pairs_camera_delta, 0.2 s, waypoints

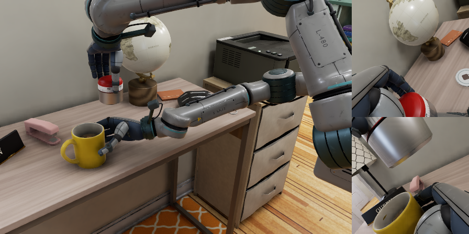R -215 65 794, -72 52 -46, -68 -37 63, 92, tips 15 -5 123, 21 102 120, 4 102 123, -12 101 120, -28 97 101. L -159 -90 781, -5 88 47, 32 46 -83, 52, tips 15 -11 123, 21 -77 123, 4 -80 123, -13 -74 120, -28 -71 107. Camera 498, 4 -88 -47

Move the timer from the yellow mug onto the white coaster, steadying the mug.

R: position x=+53 y=-19 z=+20 rotation rx=+0.0 ry=+0.1 rz=+0.1 grip=+2 thumb thumb_x=+0 thumb_y=-6 thumb_z=-1 index index_x=+0 index_y=+1 index_z=+0 middle middle_x=+0 middle_y=+4 middle_z=+0 ring ring_x=+0 ring_y=+5 ring_z=+0 little little_x=-1 little_y=+4 little_z=-2 | L: position x=+67 y=-29 z=+71 rotation rx=-0.5 ry=+12.5 rz=+6.3 grip=-14 thumb thumb_x=+0 thumb_y=-46 thumb_z=-19 index index_x=-1 index_y=+30 index_z=-8 middle middle_x=+0 middle_y=+20 middle_z=-5 ring ring_x=+1 ring_y=+7 ring_z=-2 little little_x=+0 little_y=+0 little_z=+0
